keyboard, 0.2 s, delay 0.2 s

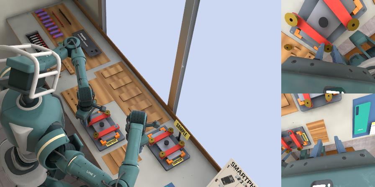R 53 1373 846, 1 100 0, 54 -1 -84, 40. L -184 1496 1061, 0 100 0, -46 0 -89, 25. Base. Camera 1545, 4 77 64, 100 -5 0

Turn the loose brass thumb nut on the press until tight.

L> e25 x3
